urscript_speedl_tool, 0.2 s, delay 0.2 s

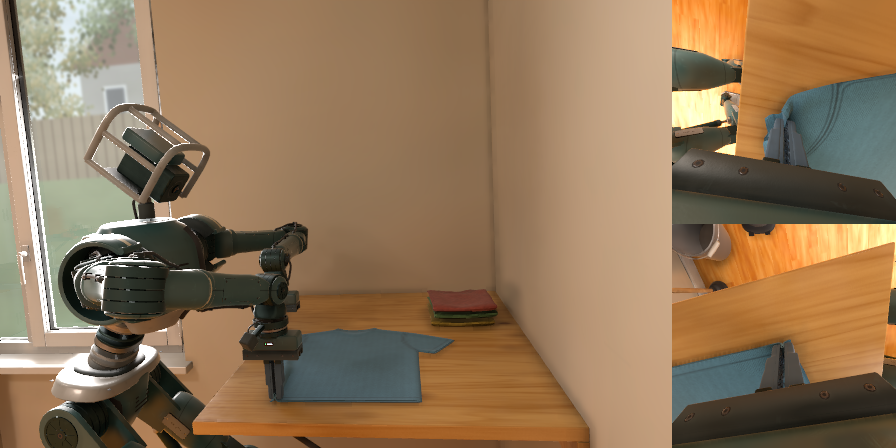R -147 432 962, 0 100 0, -99 0 15, 4. L -175 432 1295, 1 100 0, 99 -1 -14, 4. Base. Camera 451, -1 11 99, 100 6 0

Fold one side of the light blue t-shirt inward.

speedl(in_tool([0.001, 0.025, 0.000, 0.00, 0.00, 0.00]), a=5) # right
rq_move(240) # right
speedl(in_tool([0.001, -0.024, -0.001, 0.00, 0.00, 0.00]), a=5) # left
rq_move(243) # left
set_base([0.000, 0.000, 0.00])
